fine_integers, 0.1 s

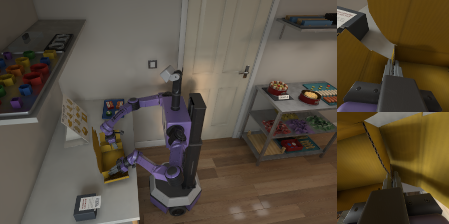R 503 65 818, -19 -3 -98, 14 -99 0, 7. L 516 314 834, 84 13 -53, 15 -99 0, 6. Base. Camera 286 1229 2019, -12 -79 -60, -99 12 4
50267,6519,81787,31038,2234,-3001,657,51639,31441,83407,-26774,-2068,-14923,632,0,0,0

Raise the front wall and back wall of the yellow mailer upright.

50867,2397,81773,31087,1829,-3008,32,52936,27469,82795,-26958,-1565,-14904,18,10,-1,-3
